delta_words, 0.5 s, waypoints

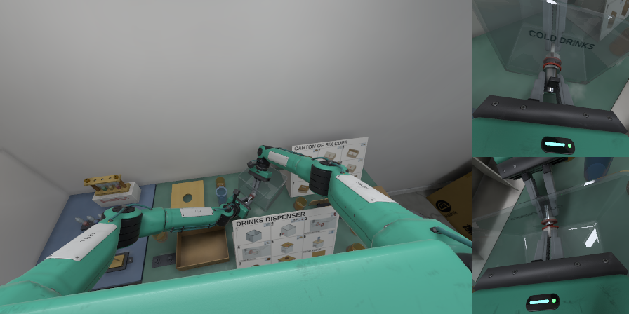R 100 821 467, -26 79 -56, -73 22 64, 5. L 64 848 418, 57 56 60, 74 -3 -67, 20. Base. Camera 897, 0 76 65, 100 0 0

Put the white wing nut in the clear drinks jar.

R up 1 tipaway 0 open 13 L down 1 near 1 tipaway 0 close 20 B500500500
